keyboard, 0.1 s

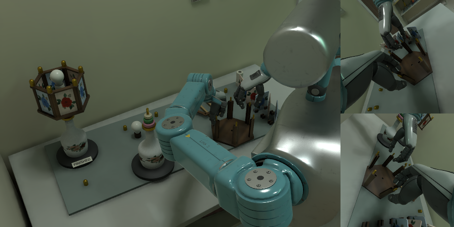R 256 816 1118, 0 100 0, -100 0 0, 36, tips 15 21 124, 24 72 125, 6 73 125. L 128 814 1044, 0 100 0, -50 0 -87, 36, tips 15 -21 125, 24 -72 125, 6 -72 125. Base. Camera 927, -3 60 80, 100 5 0

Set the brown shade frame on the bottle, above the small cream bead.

R> f5 L> d1 f5 x1
